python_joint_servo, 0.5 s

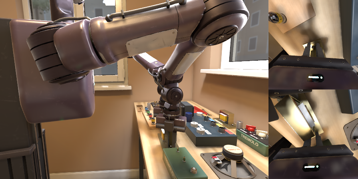R joints 106 23 -120 108 -63 7 127, 423 -80 23, 0 0 -100, 72 -69 0, 15. L joints 108 12 -124 95 -58 14 39, 468 37 23, 0 0 -100, 73 -69 0, 19. Torso joints 685. Base. Camera 120 -562 338, 30 94 -15, 95 -31 -2
right.servo_j([1.847, 0.405, -2.092, 1.893, -1.107, 0.115, 2.211])
right.gripper.move(0.015)
left.servo_j([1.881, 0.201, -2.162, 1.662, -1.020, 0.251, 0.685])
left.gripper.move(0.019)
torso.move(0.685)
base.move(0.000, 0.000, 0.000)

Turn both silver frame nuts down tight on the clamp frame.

right.servo_j([1.948, 0.342, -2.221, 1.890, -0.980, 0.184, 1.319])
left.servo_j([1.774, 0.265, -2.020, 1.659, -1.160, 0.158, 1.550])
left.gripper.move(0.015)
